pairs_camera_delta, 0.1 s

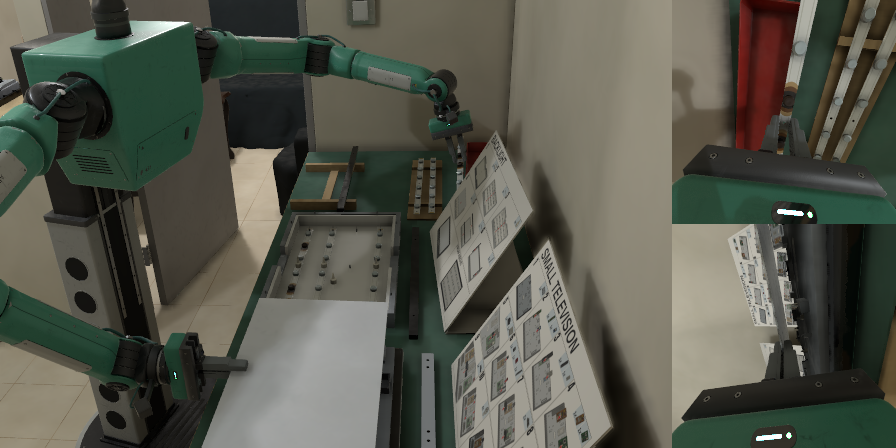R -162 245 1168, 99 1 -11, 4 89 46, 2. L 340 -184 1892, 31 87 39, -94 21 29, 15. Base. Camera 814, -5 -89 -46

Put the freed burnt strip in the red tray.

R: position x=+0 y=-1 z=+0 rotation rx=+0.0 ry=+0.3 rz=-0.5 grip=-2 | L: position x=+57 y=-12 z=+19 rotation rx=+0.1 ry=+1.1 rz=-1.5 grip=-15 | base forward=+0 left=+0 turn_left=+0.0
